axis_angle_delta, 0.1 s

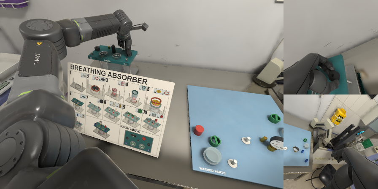R 364 -385 484, 0 0 -100, 100 0 0, 96, tips 15 -12 123, 21 106 124, 4 106 125, -13 107 122, -28 104 102. L 541 589 168, -1 0 -100, -71 -71 0, 21, tips 21 -28 124, 23 -67 125, 6 -62 124, -10 -40 62, -21 -40 56. Base. Head 41 45. Camera 52 55 550, 53 46 -71, 66 -75 0

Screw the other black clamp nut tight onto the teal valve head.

right position: 0.0 0.0 0.0; thumb: 0.0 0.0 0.0
left position: 0.1 -0.2 0.0; rotation: -0.03 -0.02 -1.00 17.5; gripper: 0.5; thumb: -0.4 -3.3 -1.4; index: -0.2 1.8 -0.6; middle: 0.0 1.2 -0.6; ring: 0.0 0.0 -0.3; little: 0.1 -0.1 -0.1
base: 0.0 0.0 0.0
